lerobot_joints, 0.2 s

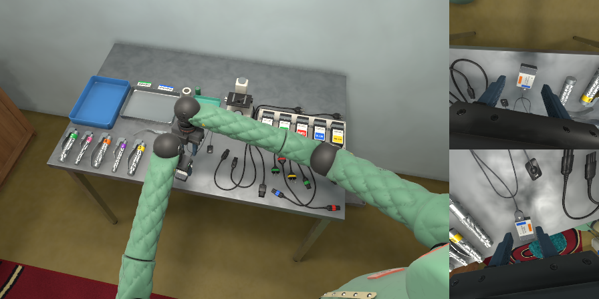R joints 54 3 -54 72 -127 103 102, 832 139 106, -11 12 -99, -75 -66 0, 44. L joints 34 32 -34 103 -132 101 171, 770 198 102, 12 -13 -99, 75 66 1, 68. Torso joints 767. Camera 168 310 1174, 48 -24 -85, -44 -90 0
{"right_j1.pos": 53.9, "right_j2.pos": 3.1, "right_j3.pos": -54.0, "right_j4.pos": 72.2, "right_j5.pos": -127.1, "right_j6.pos": 102.6, "right_j7.pos": 101.5, "right_grip.pos": 40, "left_j1.pos": 34.0, "left_j2.pos": 32.1, "left_j3.pos": -34.3, "left_j4.pos": 103.4, "left_j5.pos": -131.5, "left_j6.pos": 101.5, "left_j7.pos": 171.3, "left_grip.pos": 62, "t1.pos": 767.1}

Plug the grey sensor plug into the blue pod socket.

{"right_j1.pos": 54.1, "right_j2.pos": 3.3, "right_j3.pos": -54.1, "right_j4.pos": 72.4, "right_j5.pos": -126.5, "right_j6.pos": 103.0, "right_j7.pos": 101.7, "right_grip.pos": 40, "left_j1.pos": 34.3, "left_j2.pos": 32.1, "left_j3.pos": -34.2, "left_j4.pos": 103.7, "left_j5.pos": -131.2, "left_j6.pos": 102.0, "left_j7.pos": 171.4, "left_grip.pos": 62, "t1.pos": 766.5}
